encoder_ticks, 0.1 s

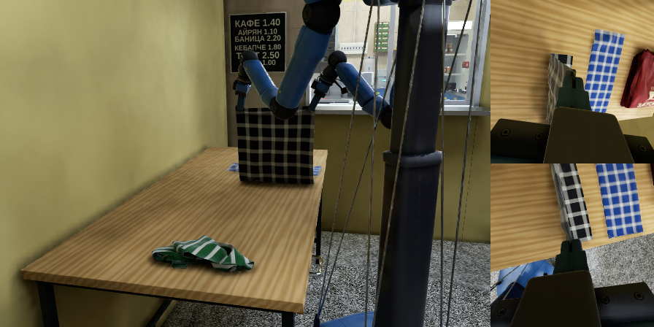R joints -32 9 130 -1 -109 -23, 455 15 1168, 42 25 -87, 77 -60 20, 3. L joints 6 28 101 0 -106 48, 638 275 1169, 40 4 -92, 75 -59 30, 2. Torso joints 837. Base. Camera -1037 917 1359, 90 -36 -25, -37 -93 -2
1686,2151,3524,2041,803,1784,3,2117,2370,3202,2051,841,2600,2,837,0,0,2048

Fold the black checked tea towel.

1644,2119,3508,2041,823,1824,0,2139,2317,3230,2045,856,2579,0,837,0,0,2048
